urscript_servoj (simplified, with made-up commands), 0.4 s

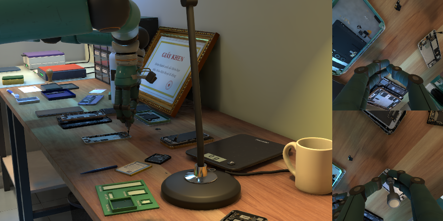R joints 114 55 -89 99 95 -76 -155, 518 -111 64, 0 0 -100, -73 -69 0, 4, tips 0 -10 145, 12 9 146, -12 13 145. L joints 105 33 -73 58 -79 91 -91, 563 42 38, -28 -12 -95, -70 -65 29, 0, tips 0 6 145, 12 -4 146, -12 -3 146. Torso joints 383. Base. Camera 71 -1256 391, 43 87 -25, 90 -45 -2
right: servoj([1.9981, 0.9584, -1.5528, 1.7217, 1.6563, -1.3315, -2.7123])
right: rq_move(248)
right: set_thumb([0.000, -0.010, 0.145])
right: set_index([0.012, 0.009, 0.146])
right: set_middle([-0.012, 0.013, 0.145])
left: servoj([1.8335, 0.5813, -1.2745, 1.0153, -1.3757, 1.5873, -1.5902])
left: rq_move(255)
left: set_thumb([0.000, 0.006, 0.145])
left: set_index([0.012, -0.004, 0.146])
left: set_middle([-0.012, -0.003, 0.146])
set_torso([0.383])
set_base([0.000, 0.000, 0.0000])

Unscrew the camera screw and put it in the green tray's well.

right: servoj([1.9936, 0.9567, -1.5537, 1.7205, 1.6516, -1.3276, -2.7106])
right: rq_move(255)
right: set_thumb([0.000, 0.005, 0.138])
right: set_index([0.012, 0.005, 0.145])
right: set_middle([-0.012, -0.004, 0.138])
left: set_thumb([0.000, 0.004, 0.144])
left: set_index([0.012, -0.002, 0.145])
left: set_middle([-0.012, -0.002, 0.146])
set_base([0.000, 0.000, -0.0001])
